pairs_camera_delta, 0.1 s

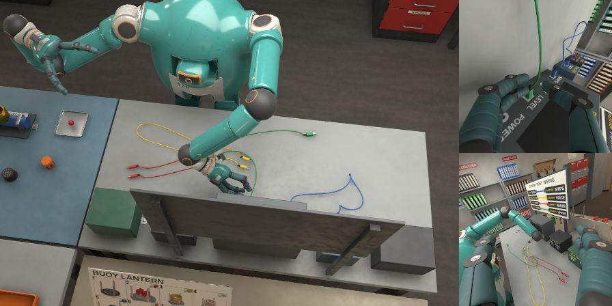R -441 -242 1267, 82 56 -12, -58 80 -14, 126, tips 0 -75 146, 12 74 147, -12 74 147. L 50 128 1495, 77 52 37, 60 -40 -69, 20, tips 0 19 146, 12 -18 147, -12 -18 146. Base. Camera 1469, -1 -44 -90

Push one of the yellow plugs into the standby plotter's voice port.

R: position x=+0 y=+0 z=+0 rotation rx=+0.0 ry=+0.0 rz=+0.1 | L: position x=+4 y=-16 z=+5 rotation rx=-3.9 ry=-17.5 rz=+4.1 thumb thumb_x=+0 thumb_y=+0 thumb_z=+0 index index_x=+0 index_y=+1 index_z=+0 middle middle_x=+0 middle_y=+0 middle_z=+0 | base forward=+0 left=+0 turn_left=+0.0
